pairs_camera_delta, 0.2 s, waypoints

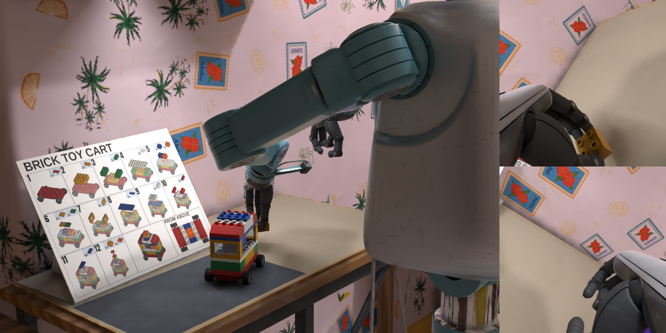R 180 -22 1704, 2 97 23, -47 -19 86, 17, tips 17 25 106, 17 70 108, 6 43 74. L 22 126 1663, 2 97 23, 33 21 -92, 25, tips 15 -26 124, 24 -66 125, 7 -66 125. Base. Camera 585, -2 -97 -23

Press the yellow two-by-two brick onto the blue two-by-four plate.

R: position x=-1 y=+0 z=-1 grip=-1 thumb thumb_x=+0 thumb_y=+0 thumb_z=+0 index index_x=+0 index_y=-1 index_z=+0 middle middle_x=+0 middle_y=+0 middle_z=-1 | L: position x=-11 y=-39 z=-35 rotation rx=-0.2 ry=+8.9 rz=+1.8 grip=-14 thumb thumb_x=+4 thumb_y=-36 thumb_z=-15 index index_x=-3 index_y=+19 index_z=-6 middle middle_x=-1 middle_y=+19 middle_z=-8 | base forward=+0 left=+0 turn_left=+0.0
